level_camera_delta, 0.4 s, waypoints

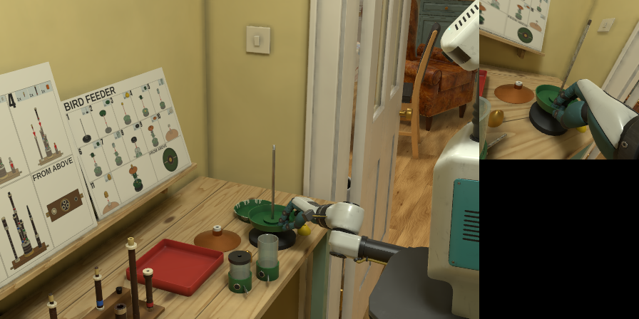R 123 788 1527, -51 79 34, -29 -53 79, 0, tips 15 41 123, 24 52 126, 6 52 125, -10 42 56, -22 41 51. Base. Camera 1623, 0 36 93, 100 0 0

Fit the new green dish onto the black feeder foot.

R500510500500500500501t507542473i491473485m498478485r500500500l500500500 B500501500
